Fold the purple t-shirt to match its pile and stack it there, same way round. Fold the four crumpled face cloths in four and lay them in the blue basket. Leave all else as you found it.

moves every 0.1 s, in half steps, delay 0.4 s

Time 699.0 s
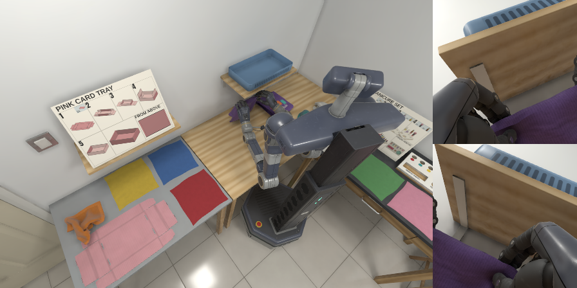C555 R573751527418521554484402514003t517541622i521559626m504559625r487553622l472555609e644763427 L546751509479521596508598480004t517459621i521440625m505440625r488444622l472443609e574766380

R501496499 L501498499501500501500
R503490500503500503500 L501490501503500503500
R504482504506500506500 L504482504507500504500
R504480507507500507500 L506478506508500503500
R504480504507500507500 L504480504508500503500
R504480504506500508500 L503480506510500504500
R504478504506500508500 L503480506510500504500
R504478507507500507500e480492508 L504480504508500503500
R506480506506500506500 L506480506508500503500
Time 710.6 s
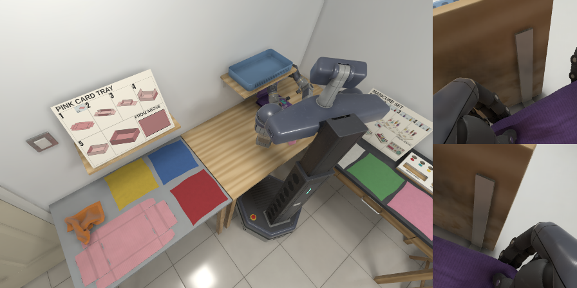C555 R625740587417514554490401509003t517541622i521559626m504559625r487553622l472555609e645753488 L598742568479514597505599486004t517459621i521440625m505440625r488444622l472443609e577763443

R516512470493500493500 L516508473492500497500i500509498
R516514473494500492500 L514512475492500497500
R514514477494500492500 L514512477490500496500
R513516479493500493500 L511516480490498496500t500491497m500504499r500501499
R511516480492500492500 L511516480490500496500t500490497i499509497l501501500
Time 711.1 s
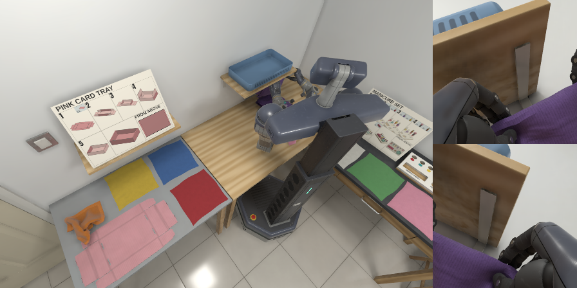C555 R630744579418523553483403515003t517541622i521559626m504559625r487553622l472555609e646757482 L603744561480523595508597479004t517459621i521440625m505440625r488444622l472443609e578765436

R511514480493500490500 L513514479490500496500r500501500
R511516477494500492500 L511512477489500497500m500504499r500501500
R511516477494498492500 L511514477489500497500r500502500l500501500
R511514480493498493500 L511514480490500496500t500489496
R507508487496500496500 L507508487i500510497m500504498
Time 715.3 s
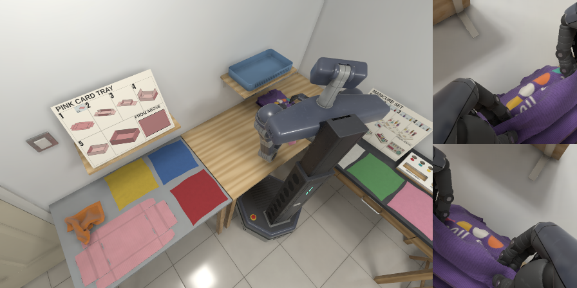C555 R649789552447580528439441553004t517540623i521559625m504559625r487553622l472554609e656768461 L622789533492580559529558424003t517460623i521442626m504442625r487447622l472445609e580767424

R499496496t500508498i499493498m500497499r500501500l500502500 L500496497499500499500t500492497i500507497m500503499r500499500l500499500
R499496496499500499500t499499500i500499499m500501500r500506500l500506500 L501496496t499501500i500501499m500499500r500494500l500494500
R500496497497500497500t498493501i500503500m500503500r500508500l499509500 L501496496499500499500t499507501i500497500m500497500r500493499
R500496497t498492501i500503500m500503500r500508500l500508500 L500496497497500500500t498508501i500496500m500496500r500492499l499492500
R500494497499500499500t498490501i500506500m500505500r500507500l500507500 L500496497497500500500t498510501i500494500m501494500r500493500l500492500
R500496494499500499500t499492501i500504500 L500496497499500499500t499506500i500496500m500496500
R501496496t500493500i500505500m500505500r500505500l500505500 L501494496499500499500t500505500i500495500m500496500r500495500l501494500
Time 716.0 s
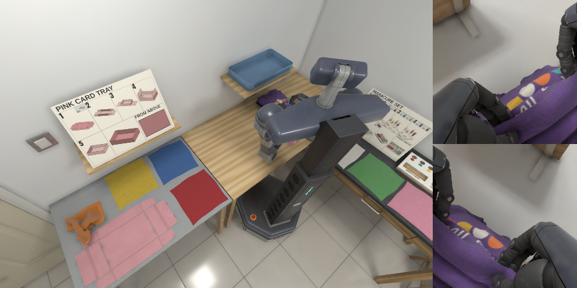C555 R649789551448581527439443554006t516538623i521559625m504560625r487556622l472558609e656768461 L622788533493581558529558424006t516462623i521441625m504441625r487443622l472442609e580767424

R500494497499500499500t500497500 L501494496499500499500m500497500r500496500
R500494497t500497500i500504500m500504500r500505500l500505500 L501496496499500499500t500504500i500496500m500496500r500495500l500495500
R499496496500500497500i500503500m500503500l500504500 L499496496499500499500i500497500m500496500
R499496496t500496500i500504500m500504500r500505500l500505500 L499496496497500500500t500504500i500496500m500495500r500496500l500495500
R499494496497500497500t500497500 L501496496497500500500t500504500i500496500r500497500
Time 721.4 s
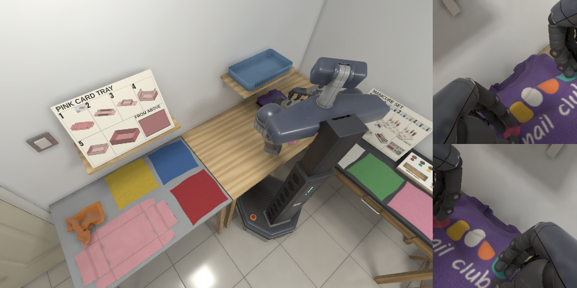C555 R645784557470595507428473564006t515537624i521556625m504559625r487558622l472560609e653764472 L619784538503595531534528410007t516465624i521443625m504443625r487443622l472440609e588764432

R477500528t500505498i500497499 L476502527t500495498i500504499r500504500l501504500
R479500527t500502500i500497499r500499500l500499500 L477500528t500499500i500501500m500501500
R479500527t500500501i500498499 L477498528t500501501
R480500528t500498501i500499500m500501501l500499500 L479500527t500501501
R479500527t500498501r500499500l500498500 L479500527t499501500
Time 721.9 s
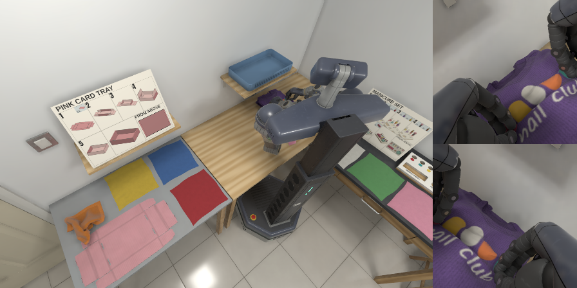C555 R642788562470595507428473564000t515544622i520554625m504554624r487552622l472554609e651762475 L615788543503595530534528410000t516458622i521447624m504445624r487448622l472446609e588763435

R480500525t500498501 L479500527t499501500r500501500l500501500
R480500525t500498501r500499500 L479500524t499502500i500500501
R480500525r500499500 L479500524
R477498525t499499500 L479500524i500499500
R479500524t499499500i500500501e507488518 L480500525t499501501
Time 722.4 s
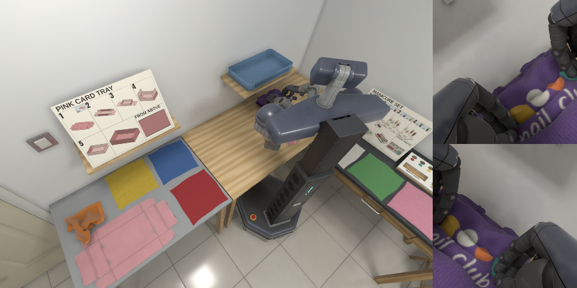C555 R636788571470595507428473564000t515541623i521553625m504554625r487550622l472552610e650759481 L609788552503595530534528410000t516460623i521447625m504446625r487450622l473448609e589761440

R480500525e510488518 L479498527i500499500
R483498523t499499500e510490518 L480498523
R489486511503500503500r500499500l500499500e511498508 L489488511504500501500
R499476499506500506500e511506497 L499476499507500501500
R503470492507500507500e504506493 L504470490508500503500
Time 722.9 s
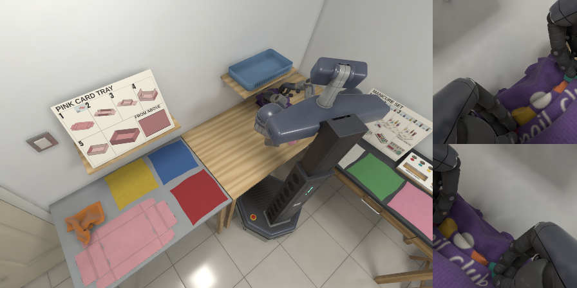C555 R631788578470595507428473564000t516540624i521553626m504554625r487549622l472551610e651755486 L604788560503595530534528410002t515463624i521446625m504446625r487451622l473449609e589758445

R504466490507500507500 L504468490510500504500i500501500
R503466492507500507500t500498501i500504500m500503501r500509500l500505500 L503466492510500504500t500501500i500497500m500497501r500491500l500495500
R503470492507500507500l500508500 L503470492508500503500l500493500
R500482494m500502500r500506500 L501482493r500494500
Rr500503500l500505500 Li500499500r500498500l500495500
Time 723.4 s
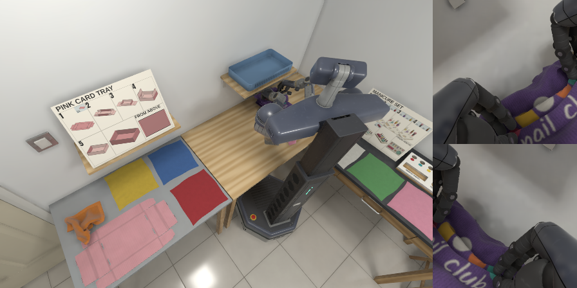C555 R630782579466593511429467562000t515539624i521553626m504554625r487549622l472550610e652756486 L603782561501593536534534412002t515462624i521446625m504446625r487451622l473449609e589759444

Ll500498500
R500498497
R500498497
hold
hold
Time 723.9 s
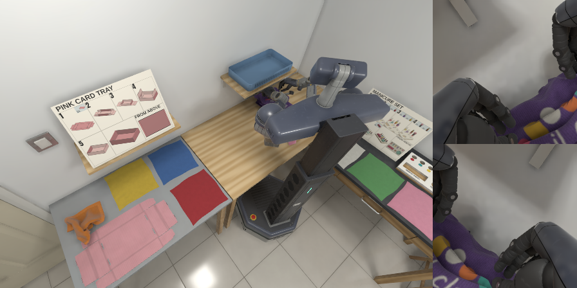C555 R630778579463592514430463561005t515537625i521557626m504557625r487557622l472559609e652757485 L603778560500592539533537413006t515463624i521443625m504443626r487443622l473441609e589759443

R507492487t500498500i500502500m500502500r500502500l501502500 L507492487t500502500i500498500m500498500r500497500l500497500
R513486476t500497500i500503500m500504500r500503500l501504500 L514486477t500504500i500496500m500496500r500496500l500496500
R517482472t500493500i500507500m500507500r500506500l500507500 L517482472t500507500i500494500m500494500r500493500l500493500
R517482472t500497500i500503500m500503500r500503500l500503500 L516482473t500504500i500497500m500497500r500497500l500497500
R516482473t500493500i500507500m500507500r500507500l500507500 L516484473t500507500i500493500m500493500r500493500l500493500
R514486475t500497500i500503500m500503500r500503500l500502500 L516486473t500503500i500497500m500497500r500497500l500497500
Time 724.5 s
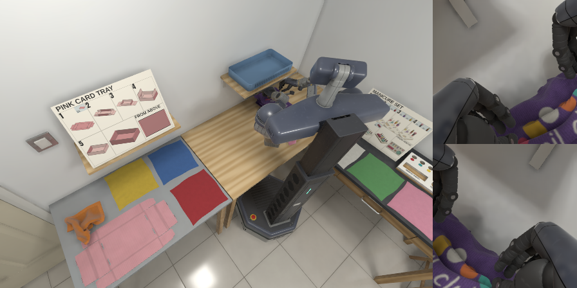C555 R632777576463592514430463561008t515535625i521558626m504558625r487559622l473561609e653758484 L605777558500592539533537413009t515465624i521441625m504441626r487441622l473439609e589760442

R514492477t500493500i500507500m500507500r500507500l500507500 L514492477t500506500i500493500m500494500r500494500l500494500
R513496479499500499500t500497500i500502500m500502500r500502500l500502500 L511498480t500503500i500497500m500497500r500497500l500497500
R511500480t500494500i500505500m500505500r500506500l500506500 L511500480499500499500t500505500i500495500m500495500r500495500l500495500
R511502480499498499500t500497500i500502500m500502500r500502500l500502500 L511500480l500497500
R511500480499500499500t500495500i500505500m500505500r500505500l500505500 L511502480499500499500t500505500i500495500m500495500r500495500l500495500e507500490
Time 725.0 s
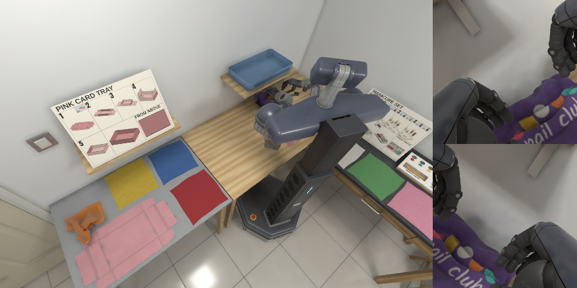C555 R637773569463592514430463561026t515527625i521567626m504567625r487568622l472570610e654760480 L610773551500592539533537413026t515473624i521433625m504433626r487432622l472430609e589761439

R511500480499500499500t500498500i500503500m500502500r500502500l500502500 L511502480497500500500i500497500m500497500r500497500l500497500
R510500479t500495500i500505500m500505500r500505500l500505500 L511500480t500505500i500496500m500496500r500496500l500496500
R510500482499500499500t501497500i500503500m500503500r500502500l500503500 L511500480i500497500
R510502482t501495500i500505500m500505500r500505500l500505500 L511500480499502499500t500504500i500496500m500496500r500496500l500496500
R510502482499500499500 L510502482
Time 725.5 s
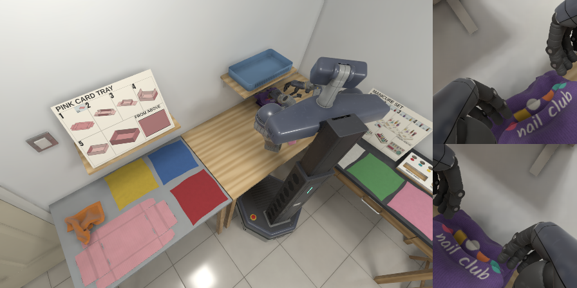C555 R640774565464593513430464562035t514522625i521572626m504572625r487573622l472575610e655762477 L613774546500593538533536413037t515479624i521427625m504427626r487427622l472425610e590762436

R507500487t500497500 L504500487499500499500
hold
hold
hold
R497504497499500499500 L499506499
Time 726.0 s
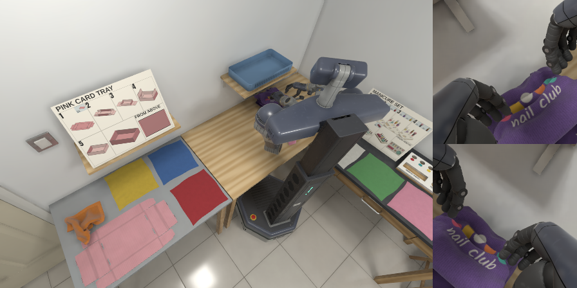C555 R643775561465593512430466562046t515516625i521578626m504578625r487578622l472580610e656763474 L616774542501593537533534412046t514483624i521423625m504423626r487422622l472420610e589763433

R497512497 L499512499
R497518497 L497518500497500500500
R497520497500500497500 L499520501
R496522499 L499522501499500499500
R496524499499500499500 L497526500499500499500
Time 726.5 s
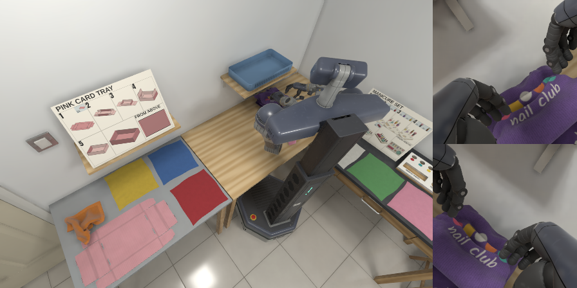C555 R643777561466593511429466562047t515516625i521578626m504578625r487578622l472580610e656763474 L616776542501593536533534412046t514483624i521423625m504423626r487422622l472420610e589763433

R496524499499500499500 L497526500499500499500
R497524497497500497500 L497524500499500499500
R499524499 L497522500497500500500
R499522499e494500500 L499522499497500500500
R497518497499500499500 L500518500499500499500
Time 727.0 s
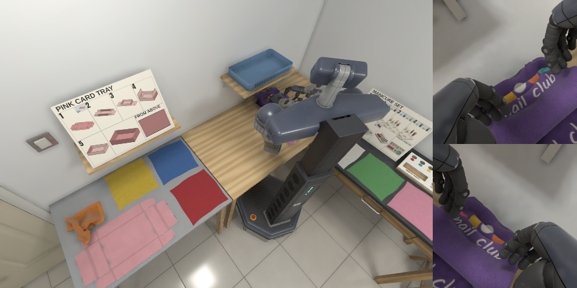C555 R642784561467594510429469563047t515516625i521578626m504578625r487578622l472580610e656764472 L616783543502594534533532411046t514483624i521423625m504423626r487422622l472420610e588763433

R496514499t500502500i500499500r500497500l500498500 L499516499t501498500m500501500r501503500l500503500
R497508500503500500500t500506499i500497499m500499500r500494500l500494500 L497508500503500500500t501499500i500502500m500502500r501502500l500502500
R497502500503500503500t500504500i500496500m500497500r500497500l500499500 L497502500504500501500t501497500i500504500m500504500r500503500l500502500
R496498499504500504500t500504500i500498500m500499500r500496500l500496500 L499500501504500501500t500495500i500502500m500501500r500505500l500504500
R497498500504500504500t500508499i500496500m500498500r500497500l500497499 L499500501506500503500t500497500i500503500m500504500r500503500l500502500
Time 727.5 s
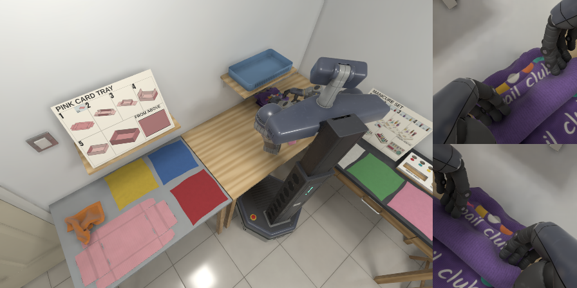C555 R642789561468595509428470563047t515516625i521578626m504578625r487578622l472580610e656764472 L616789543503595533534530411046t514483624i521423625m504423626r487422622l472421610e587763433

R497498500504500504500t501514497i500493498m500496499r500496500l500495499 L497500500506500503500t500497500m500502500r500506500l500506500
R497498500506500506500m500495499r500496500l500496500 L497500500507500501500t500493498i500505499m500504499r500505500l500505500
R497498500506500506500t500497501i500498500m500495500r500499500l500499500 L499500501508500503500t500499500i500501500m500501500r500504500
R496500501506500506500t499497501m500500501r500498500l500498500 L499500501508500503500t500495500i500503500m500502500r500503500l500503500
R494500500507500507500t500504500i500497500m500499500r500498500l500498500 L499498501508500503500t501491499i500505500m500503500
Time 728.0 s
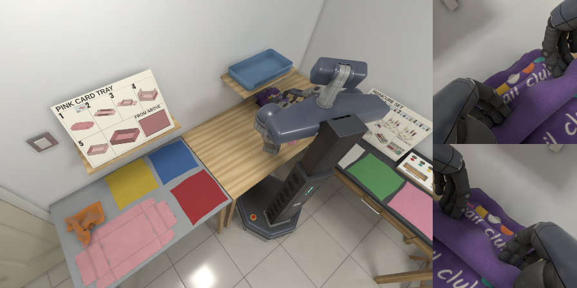C555 R641789561465593512429466562031t515527623i521572625m504575625r487571622l472573609e656765471 L615789544501593537533535412037t515479624i521427625m504427626r488428622l472425610e587764433

R496500499507500507500t501514496i500492499m500497499r500497500l500497500 L497498500508500503500t501484496i499509498m500505498r500502500l500502500
R497498500507500510500t501514497 L497500500511500503500t501485496i499509498m500506499r500503500l500503500
R497500500508500511500i500494499m500496499r500497500l500497500 L497502500513500504500m500505499r500504500l500504500
R499500499510500510500t500506499i500496499m500497500r500497500l500497500 L497502500514500506500i500504500m500504500r500504500
R497500497511500511500i500495499m500497500r500497500l500497500 L497500500514500506500t500496499i500504500m500504500r500504500l501504500
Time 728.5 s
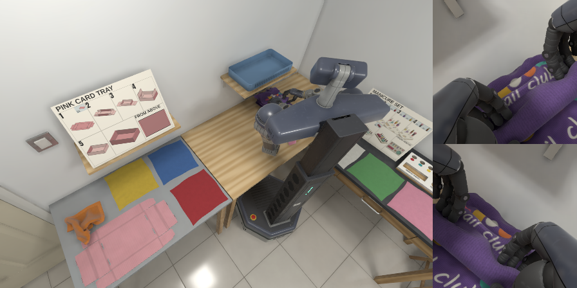C555 R640789562459589518432457559015t516537621i521565624m504569624r487567622l472569609e656765469 L615789545498589545532543416016t516465622i521435624m504432624r488433622l472431610e585764432

R496500499513500513500t500505499m500497500r500497500l500497500 L497500500517500506500t500496499
R497500500510500513500i499495499r500497500l500497500 L499502501517500506500t500495499i500505499m500503500r500503500l500503500
R497502500506500508500t500506498i499494499m500497500r500497500 L499502501t500494499i500505499m500503500r500503500l500503500
R497502500l501498500 L499502501m500503499
Rt500506498m500497500r500498500 L497500500t500493498i500506499m500504499r500503500l500502500
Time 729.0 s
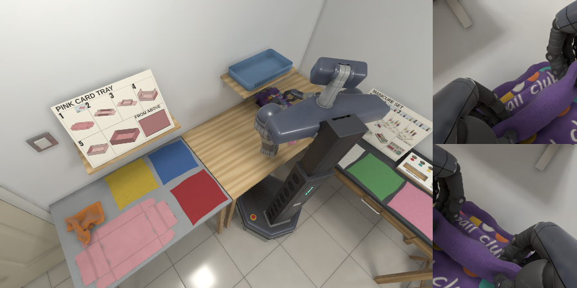C555 R639789563450583526437445555007t517541621i521562624m504566624r487564622l472565609e656766467 L614789546494583556529555422007t517460621i520439624m504437624r488438622l473436610e583766430

Rt500507498i500493498m500497499l500498500 Ll500502500
Rr500498500 Lt500492497i500507498m500504499
Ri500492498m500497499l500498500 Lr500502499l500502500
Rt500508497
Rr500498500
Rm500497499l500499500 Li500507498m501504499
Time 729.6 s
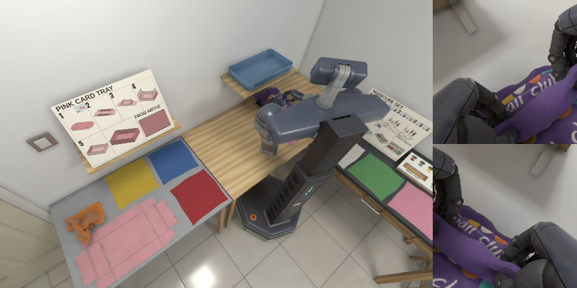C555 R639790563447580528439441553005t517542622i521562625m504563624r487560622l472561609e656766467 L614789547493580559528558424005t517460622i521440625m504440624r487443622l472441610e582766430

Lr500501500
Lt500491497
Ri500492497 Lr500502500l500501500
Lm500504499
Li499508498
Ri500492498
Lt500490497
Li500508497m500505498r500502500l500501500
hold
Rm501497499 Lt500489496i500509497
hold
Rt500509497
Ll500501500
hold
Ri499491497m500496499
Rl500499500
Rr500499499
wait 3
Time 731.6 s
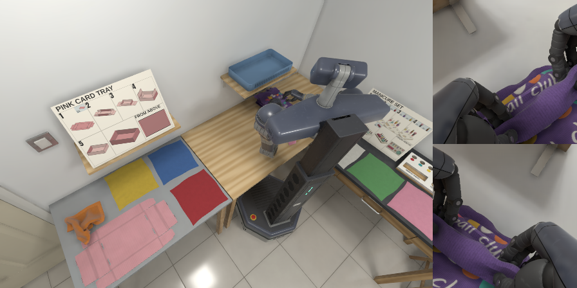C555 R639790563447580528439441553005t517542622i521561625m504562625r487558622l472559609e656766467 L614789547493580559528558424004t517460623i521441625m504441625r487445622l472444610e582766430

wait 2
Rr501499500
hold
R497498500
R497488500r500499500 L497490500503500500500
R499474501501500501500 L496476501
R497466503 L496466501
R497464503503500500500 L497464500503500500500
R497464503503500503500 L497464500
R497464503 L496464499503500503500
R499464504501500501500 L496464499
R499464504 L497464500503500500500
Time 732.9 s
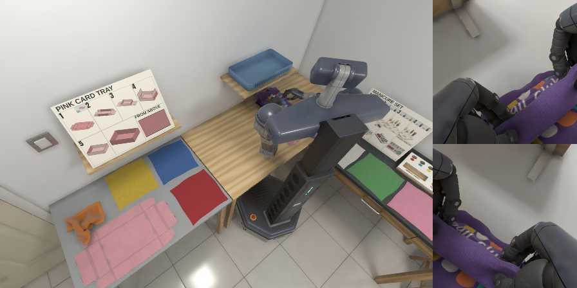C555 R638784564447580528439441553005t517542622i521561625m504562625r488557622l472559609e656766468 L614783548493579560528560425004t517460623i521441625m504441625r487445622l472444610e582766430

R497466503501500501500 L494464503
R496466504503500503500 L493468504503500500500
R493466504e492494514 L493468504
R492466506501500501500 L494466506501500501500
R492466506501500501500 L493466507
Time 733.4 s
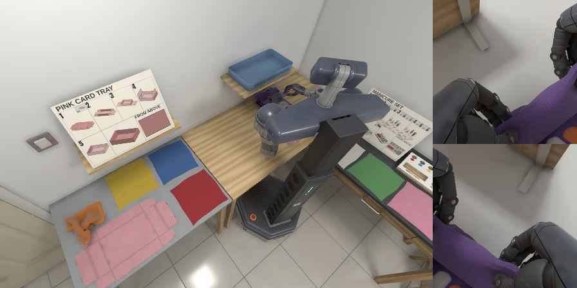C555 R638775566445578529440439552005t517542622i521561625m504562625r488557622l472559609e656765470 L613775548492578562528561426004t517460623i521441625m504441625r487445622l472444610e583765431

R494466506 L492468506503498500500
R494468506501500501500 L493466504
R494468506 L494466506503500500500
R494466506501500501500 L493466507
R494466506 L492468506501500501500
